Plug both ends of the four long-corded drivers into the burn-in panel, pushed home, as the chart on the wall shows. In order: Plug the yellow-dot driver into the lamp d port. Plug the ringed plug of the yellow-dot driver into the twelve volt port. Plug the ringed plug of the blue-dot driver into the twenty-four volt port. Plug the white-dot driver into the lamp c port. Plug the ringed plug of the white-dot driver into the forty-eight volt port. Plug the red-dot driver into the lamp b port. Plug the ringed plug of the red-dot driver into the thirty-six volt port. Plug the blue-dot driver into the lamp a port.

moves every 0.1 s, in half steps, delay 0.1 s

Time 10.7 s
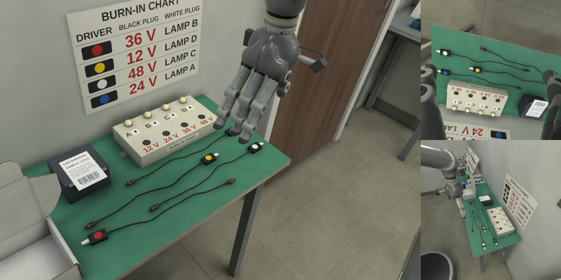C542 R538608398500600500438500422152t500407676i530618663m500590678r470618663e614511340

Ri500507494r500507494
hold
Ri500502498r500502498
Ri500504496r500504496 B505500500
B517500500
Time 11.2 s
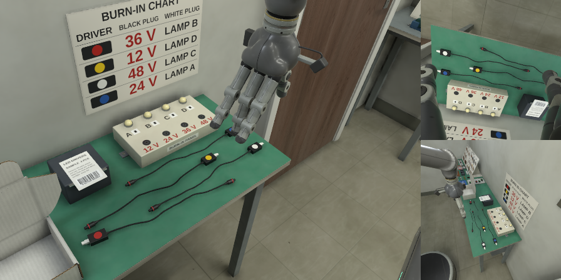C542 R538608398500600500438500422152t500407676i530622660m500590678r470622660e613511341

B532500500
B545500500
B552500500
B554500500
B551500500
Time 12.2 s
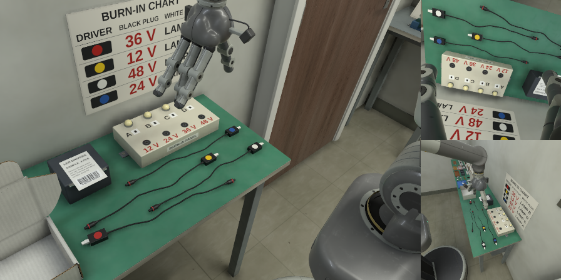C542 R509608421500600500438500422152t500407676i530622659m500590678r470622659e584511364

hold
hold
R500496500
R500484500e500484500
R500468500e500466500
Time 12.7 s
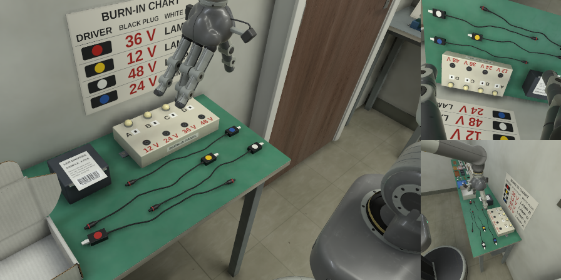C542 R509606421500600500438500422152t500407676i530622659m500590678r470622659e584510364

R500454500e500458500
R502448499e502458499
R500454500e502458499
R500460500e498458501
R500470500e496460501
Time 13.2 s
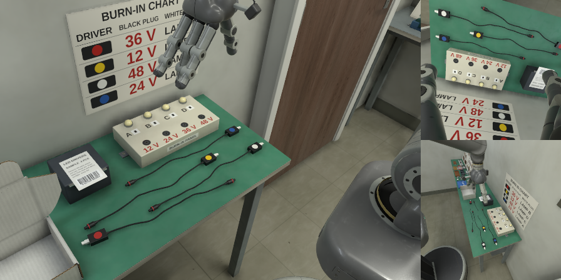C542 R509594421500600500438500422152t500407676i530622659m500590678r470622659e584498363

R500484500e497472503
R500496500
hold
hold
hold
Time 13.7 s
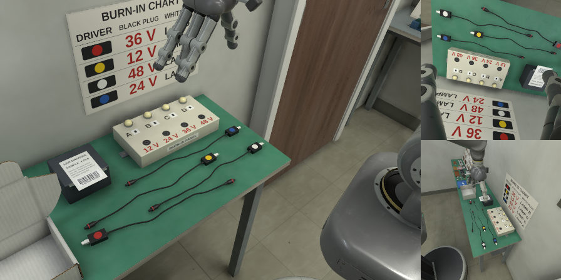C542 R509592421500600500438500422152t500407676i530622659m500590678r470622659e584495364

R495522504500516500500t500502500i500503497m500498500r500503497
R488550508500532500500t500511500m500489500
R482574511500546500500t500512500m500488500
R481586512500556500500t500511499m500489499
R481592512500560500500t500508499m500490499
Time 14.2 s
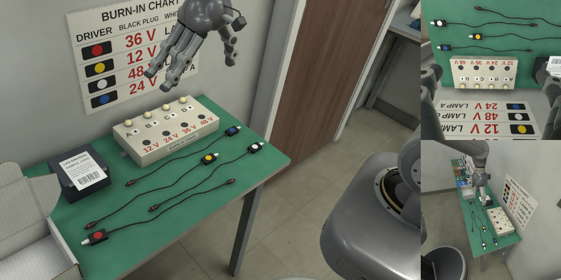C542 R505606423501600500416500446135t500419676i530621660m500578678r470621660e577498369

R479594512501562502500t500507500m500489500
R479596512501562502500t500506500m500488500
R479596512501562502500t500507500m500488500
R479594512502562501500t500507500m500488500
R479594512502562501500t500508500m500488500
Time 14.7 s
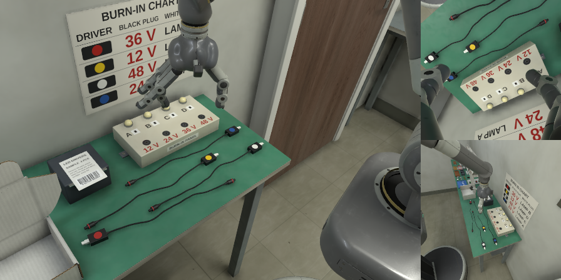C542 R499633427501600499400501503108t500429676i530621660m500560678r470621660e562506378

R479590512501562502500t500508499m500488500
R479584512501562502500t500509499m500488497
R479570512502560501500t500509500m500488492
R481556512502556501500t500509500m500488487
R484536511503544503500t500510500m500488485
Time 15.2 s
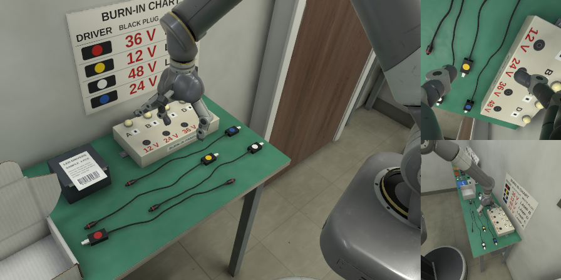C542 R494654430501600499418501557077t500440676i530621660m500541670r470621660e548518382

R490522507501532502500t500510500m500489490
R495510504501518502500t500510498m500491495
Rt500512491m500498499
Rt500512486m500497499
Rt500512484
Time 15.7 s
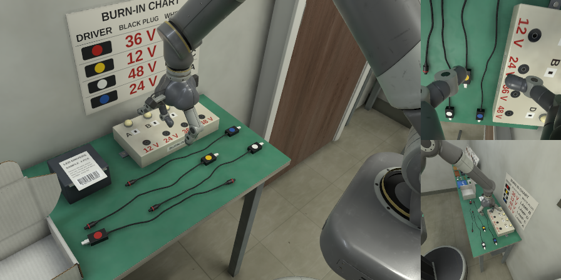C542 R492657431500600500428500569049t500457669i530621660m500530660r470621660e545520382

Rt500511489
Rt500508494
Rt500499504i500503497m500495498r500503497
Rt500502504i500500499m500487495r500500499
Rt500499500i500504497m500501500r500504497
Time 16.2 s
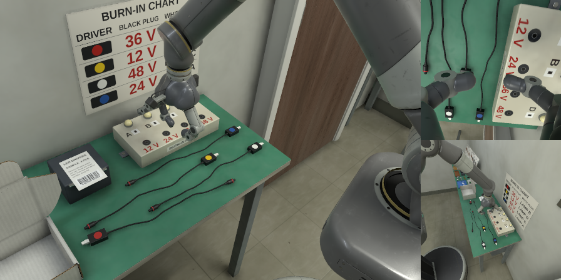C542 R492657431500600500428500569034t500466661i530620661m500524658r470620661e545520382

Rt500501497
R502498499500508500500t500503497i500505496r500505496
R506498500500524500500i500505496r500505496
R511496501500540500500i500503497m500501501r500503497
R513496500500554500500t500501500
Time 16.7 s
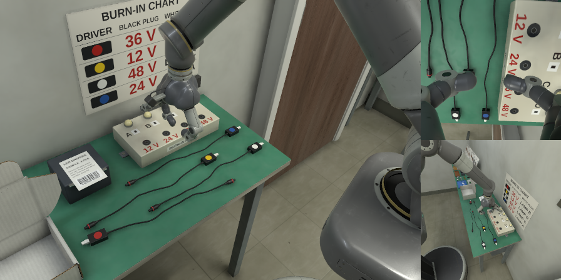C542 R493656432500600500441500581035t500469658i530623658m500528660r470623658e545519381

R517498501500564500500i500502498r500502498
R517500501500566500500
R517504501500566500500
R517508501502566499500
R517512501502566499500
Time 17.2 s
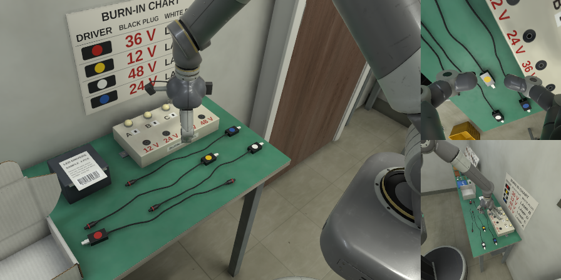C542 R498657432500600501500499600035t500470658i530623659m500528660r470623659e542519376

R517514501500566500500i500503497e479512477
R517516501500566500500e479514479
R516518499502564499500
R516518499502566499500
R517518501500566500500
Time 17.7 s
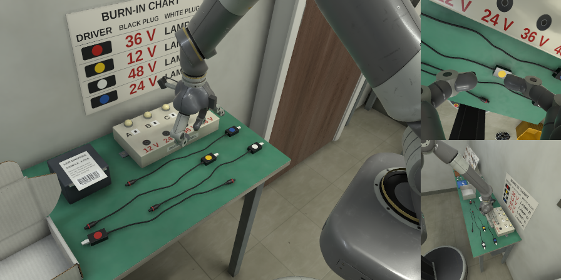C542 R503661432501600501560499580035t500470658i530622659m500528660r470623659e537522370

R517518501499566498500
R517518501499564498500
R517518501502564499500
R517518501502566499500
R517518501500566500500
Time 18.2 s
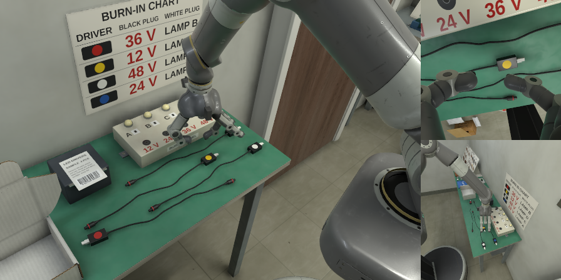C542 R507666432502600500596498528035t500470658i530622659m500528660r470623659e531528366

R516520499500566500500
R516520499499566498500
R516520499499566498500
R517520501499566498500
R517520501500564500500
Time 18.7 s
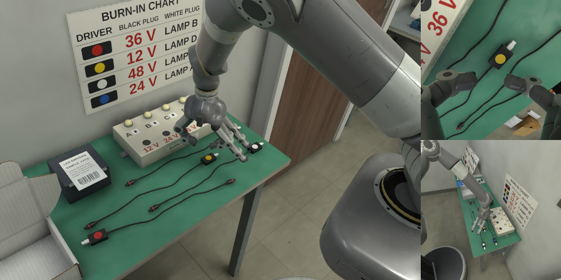C542 R512672432503600498594497465035t500470658i530622659m500528660r470623659e525535363

R517520501500564500500
R515522500499564498500
R513520500499556498500
R511516501500544500500
R509510502500530500500
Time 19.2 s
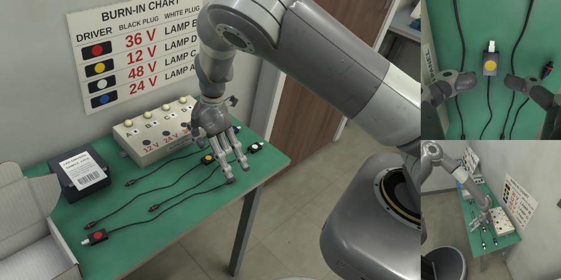C542 R516677432502600497561496421035t500470658i530622659m500528660r470623659e520542361

hold
hold
R500500500
hold
R502510501502500499500
R503528503
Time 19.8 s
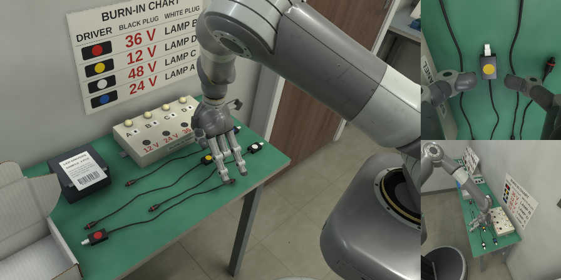C542 R516678433502600497557496418035t500470658i530622659m500528660r470623659e519544361

R504540505500498500500
R502538506
R502526501
R499510498
R500502500
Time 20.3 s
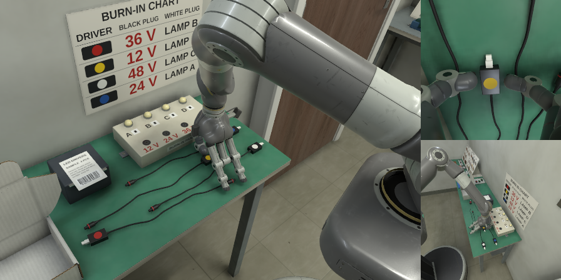C542 R517686433502600497557496418035t500470658i530622659m500528660r470623659e517549364

hold
Rt500505500i500502498m500495500r500502498
hold
Rm500495500
Rt500503500i500503497m500495500
Rm500495500
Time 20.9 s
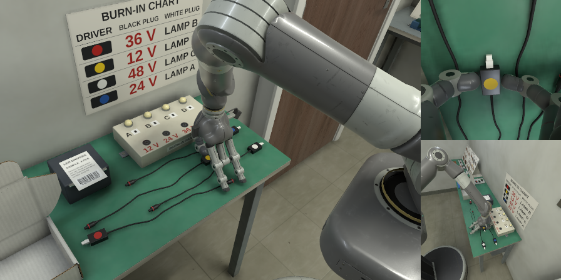C542 R517686433502600497557497418026t500474657i530621660m500523660r470622660e517549364

Rt500503500m500495500
Rt500499500m500498499
Rt500502499i500501499m500495497r500499500
Ri500497503m500494497r500496504
Rt500503499i500495504r500494505
Ri500494504r500495504
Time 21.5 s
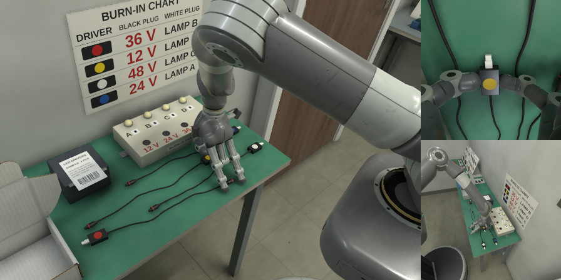C542 R517686433502600497557497418022t500474657i530618663m500520660r470618663e517549364

Ri500495504r500495504
Ri500493505
Ri500492505r500496503
Ri500496503
Ri500495503
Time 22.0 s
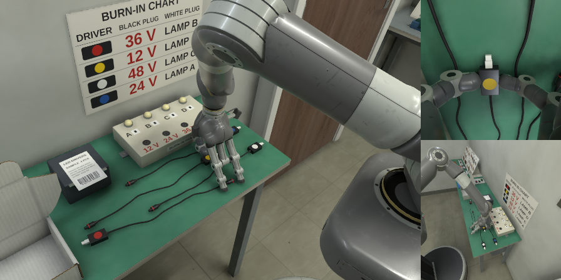C542 R517686433502600497557496418022t500474657i530613667m500520660r470614666e517549364

R499502502502500501500i500494504
Ri500496502
Ri500494504
R498500501
R498492501i500492505
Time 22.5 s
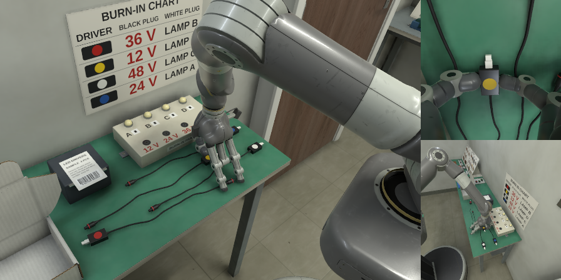C542 R517686433503600497557496418022t500475657i530612667m500520660r470613667e517549364

R498486501i500494504
R500482500
R502476506502502499500i500496502
R504468515503504497500
R515464531504508493500
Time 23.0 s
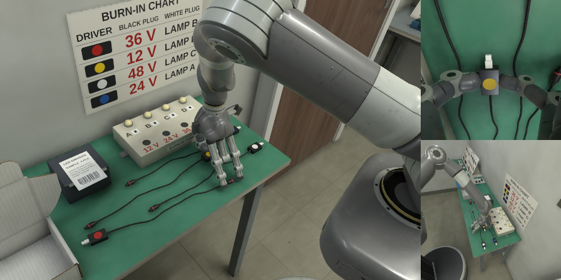C542 R517681434502600498556497417022t500475657i530604672m500520660r470611668e518546362

R533464549507514488500i500497501
R548466559508518485500
R557464559508518485500
R551464562506518484500
R531470570507520481500
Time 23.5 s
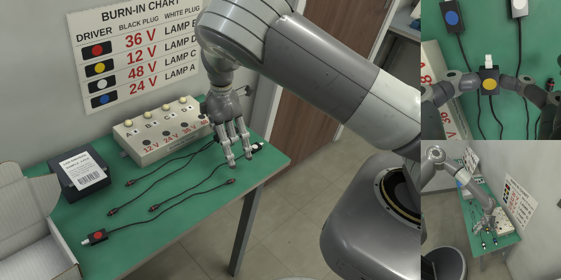C542 R529671448514599503543496410022t500475657i530600673m500520660r470611668e517549365

R503482574507522481500
R476496574507520481500
R473508566505516482500
R487514554504514486500
R500512535504510493500
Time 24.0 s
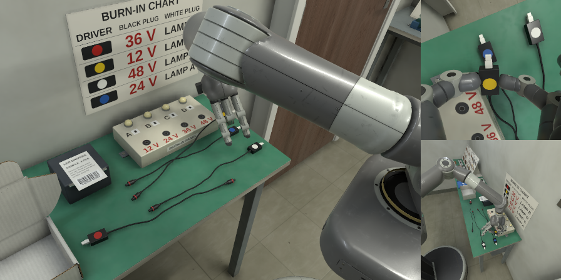C542 R528669467532595503526495403022t500475657i530600673m500520660r470611668e514566375

R503504516
hold
hold
hold
hold
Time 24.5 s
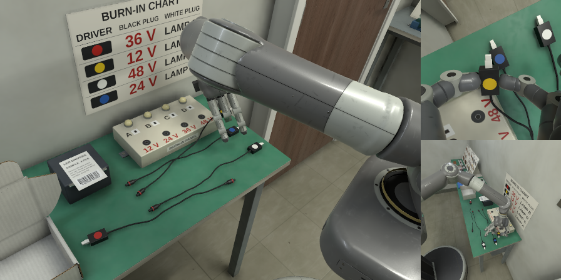C542 R528670470534594504522496403022t500475657i530600673m500520660r470611668e514568377

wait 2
R506518505499500498500
R509534508
R506538507
R502532501
R498524499
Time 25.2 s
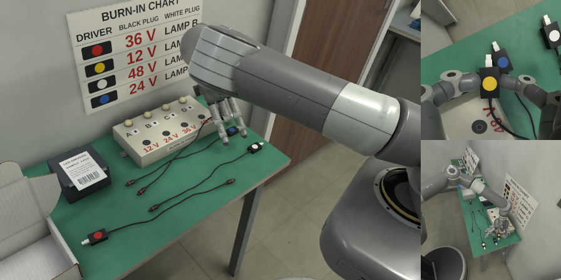C542 R529676471535594503522495403022t500474657i530600673m500520660r470611668e514573379

R491518498
R493510498
hold
hold
hold
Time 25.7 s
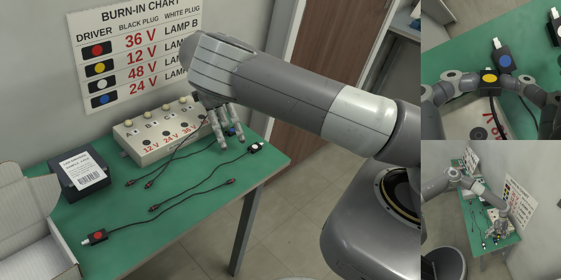C542 R528680471535594503522495403022t500474657i530600673m500520660r470611668e513575379

hold
hold
hold
hold
hold
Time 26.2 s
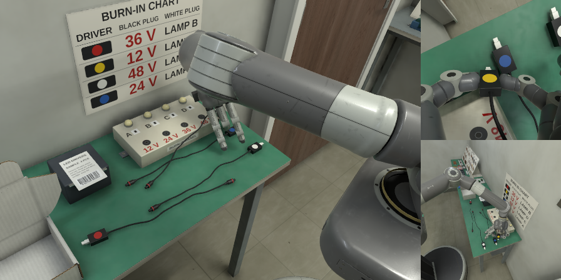C542 R528680471535594503522495403022t500474657i530600673m500520660r470611668e513575379

hold
hold
hold
hold
hold
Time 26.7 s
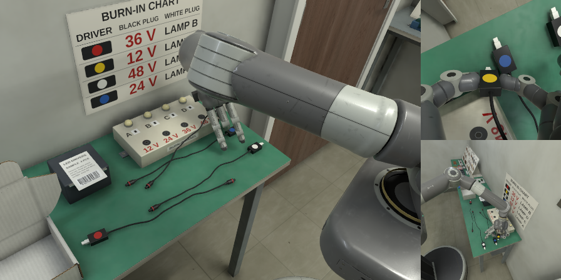C542 R528679471535594503522495403022t500474657i530600673m500520660r470611668e513575379

R502498501t500504499i500501500m500493498
R504490501t500508497i500502499m500488495r500501499
R506468500t500512495i500500501m500482491r500499500
R504444501498500501500i500497502m500482490r500499501
R491428505497494505500t500512494i500495502m500481490r500499500
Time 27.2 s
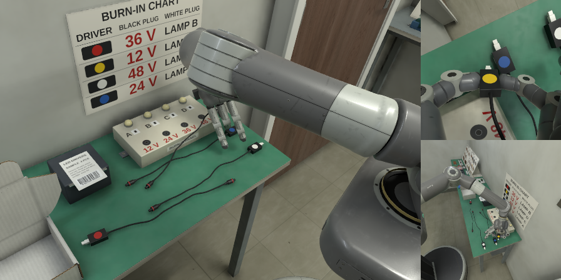C542 R529675471535594503523495403020t500475657i530602673m500519660r470608670e514570378

R471422508495486512500i500497501
R445448505490472522500i500498501
R423480508484462530500i500497501r500503498
R414500525482462530500
R413504546481464526500
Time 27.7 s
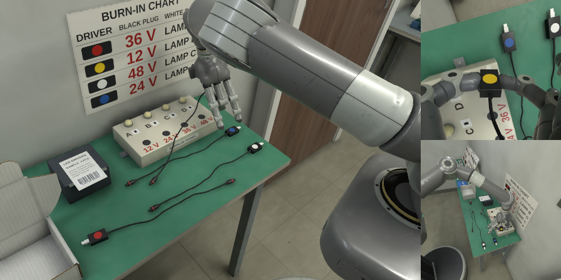C542 R515662473516599500546493411020t500476657i530596676m500519660r470603673e521557385

R429510543483470522500
R448514530487478518500
R470510513493488512500
hold
hold
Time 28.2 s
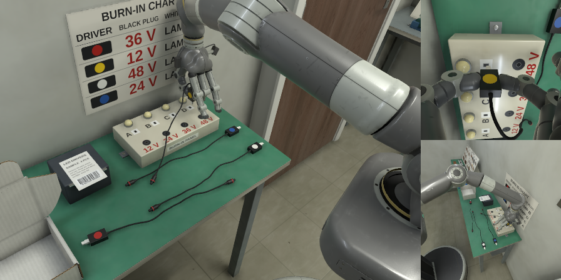C542 R500664481502600491564492424020t500476657i530594676m500519660r470604673e527562399

hold
hold
hold
hold
hold
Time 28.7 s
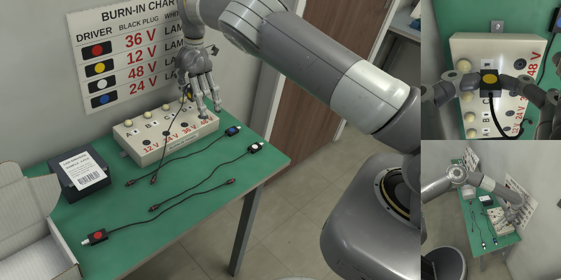C542 R500664481502600491564492424020t500476657i530594676m500519660r470604673e527562399

hold
hold
R498506501496498507500
R498510501491498513500
R501510504492498509500
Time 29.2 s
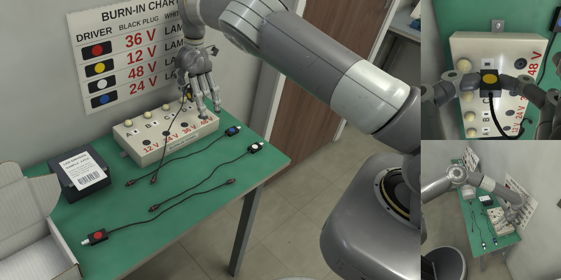C542 R500665481498599489565493424020t500476657i530594676m500519660r470604673e528562401

R501508502
R499510498
R501510498
R502510499
R500512500
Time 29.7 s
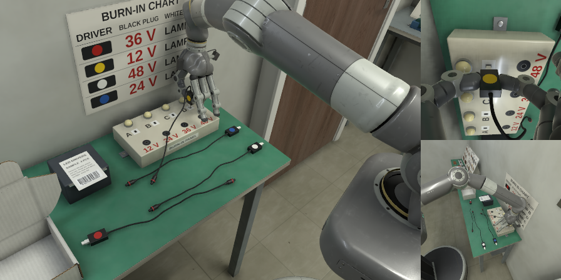C542 R500668481496599487566493425020t500476657i530594676m500519660r470604673e529563402

R500514500
R502516499
R502520499
R502522499500500500500
hold
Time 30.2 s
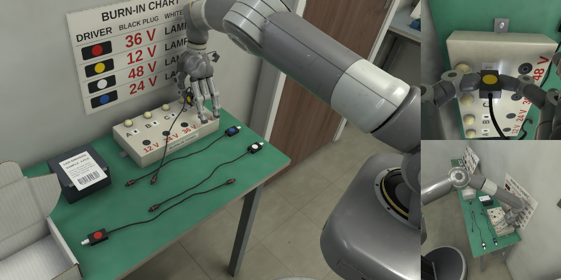C542 R500670481495599487566493425020t500476657i530594676m500519659r470604673e529564403

hold
R500506500
R500500500
R500496500
R502494499500498500500
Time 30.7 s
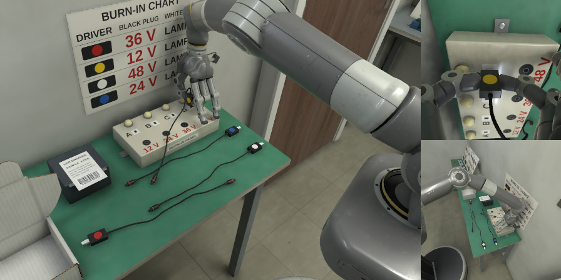C542 R500670481495599487566493425020t500476657i530594676m500519659r470604673e529564403

R500494500
hold
hold
hold
R500498500t500509496m500485493r500503498
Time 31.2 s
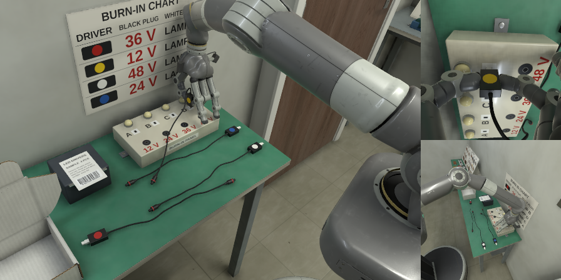C542 R500669481496599487566493425020t500476657i530594676m500519660r470604673e529564402

R500500500t500503499m500495498r500501499
Rt500499500m500501500r500501500
Rt500498500m500502500
Rt500497500m500502500r500502499
R502498499t500496500m500503500
R502482499t500494500i500514493m500507500r500510493
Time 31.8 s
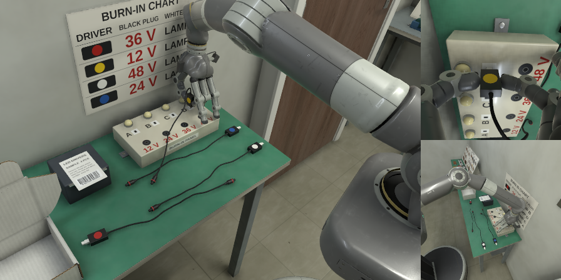C542 R500669481495599487566493425026t500473658i530594676m500522660r470605672e529563402

R500462500502500499500t500496500i500517491r500514490
R500446500510500497500t500498500i500521488r500512492
R500440500515502494500i500518488r500510492
R498446499515502494500i500513490r500508493
R500460500513500494500i500507494r500507494
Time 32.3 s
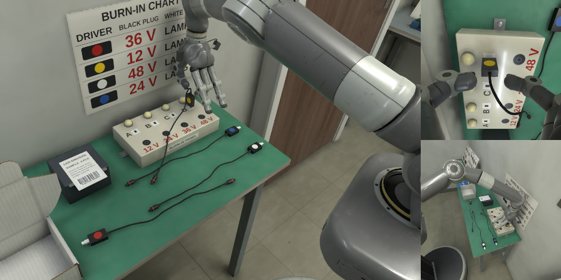C542 R500656482498600496565498424036t500469657i530620661m500528660r470620661e527554395

R500478500i500505496
R500492500504500499500r500502498
Rr500501499
hold
R499500496t500504500m500496500
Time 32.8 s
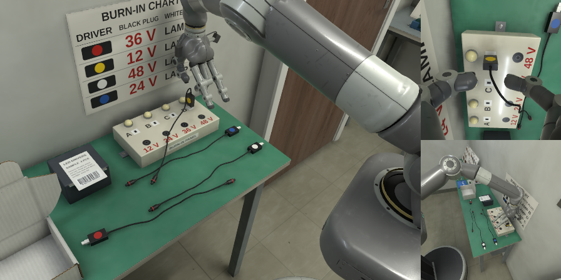C542 R500653482500600500566500425036t500469657i530625657m500528660r470624657e526552392

R495498476500494500500t500505500m500495500
R488494451499490498500m500495500
R485494425499486498500t500503500m500495500
R486498408499482498500t500503500
R490504401498480499500
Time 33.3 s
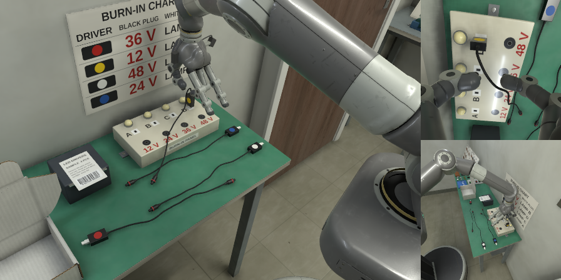C542 R497652467500600500573500432025t500474658i530625657m500522660r470624657e524545380

R492506400498480499500t500503500
R494510402498482499500t500501499i500498502m500495498r500499501
R494514400499482496500t500502500i500499500m500499500r500501500
R488516401499480496500t500502499i500498502m500495498r500498501
R480516404499480498500t500501501i500500499m500502501r500500499
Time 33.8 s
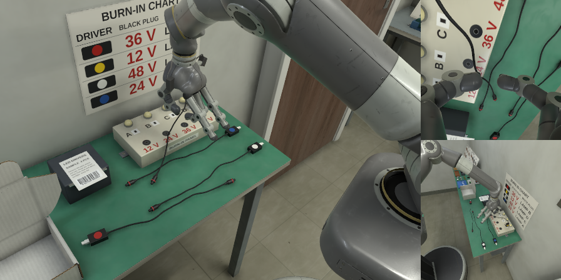C542 R494655439501600499585498447019t500477657i530622660m500519659r470625657e524535361

R471516406498480499500i500504496r500501499
R462520411498482499500i500504496r500503497
R451528418499482498500i500503497r500503497
R450540427499482498500i500503497r500504496
R459558445499486498500
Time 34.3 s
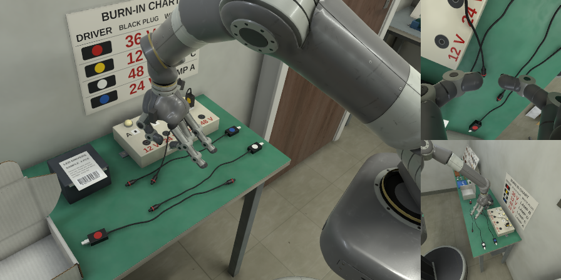C542 R483663416503600499593497463020t500477658i530621661m500520660r470620661e522536347

R473572464499492498500i500503497r500505496
R484568482498496501500r500505496
R496554493i500503497
R500528500i500503497
Ri500503497
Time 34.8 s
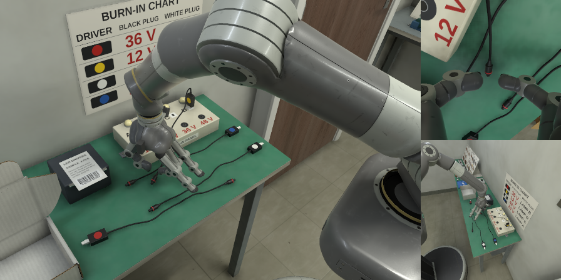C542 R479678411504600498594496467020t500477658i530619662m500520660r470624658e517546347

Ri500506495
Ri500507494
R500504500t500501500m500499500
R499518498500504500500
R499530498501508502500
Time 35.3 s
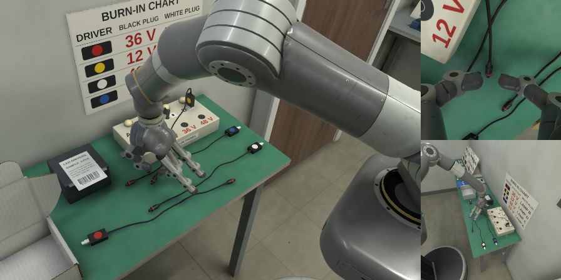C542 R479679410503600498594496466019t500478658i530624657m500520660r470623658e516547348

R500532500
R502526499
R504514499
R506506498
R504506499
